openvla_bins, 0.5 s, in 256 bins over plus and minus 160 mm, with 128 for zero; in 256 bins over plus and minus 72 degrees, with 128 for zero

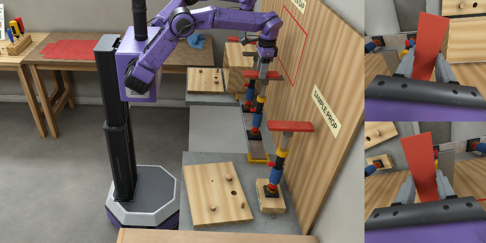R 334 -206 1266, 0 80 60, 2 -60 80, 44. L 315 -435 1575, -2 80 60, 29 -57 77, 44. Base. Camera 1808, 1 -80 -60

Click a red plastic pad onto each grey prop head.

149 129 162 128 129 129 92 170 174 92 129 113 117 92 128 128 128
